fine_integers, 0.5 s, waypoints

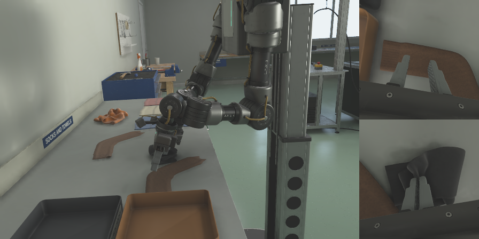R 411 44 858, 36 -21 -91, 30 -90 33, 4. L 431 304 915, 34 1 -94, 3 -100 0, 35. Base. Camera 338 1214 1321, 0 -96 -27, -100 1 -5
41070,4401,85840,27757,5185,4600,381,43114,30424,91523,-30871,-453,-5333,3451,0,0,0

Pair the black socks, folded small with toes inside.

40980,4733,85608,27491,5060,4591,155,43124,30401,91528,-30870,-454,-5334,3451,0,-1,0
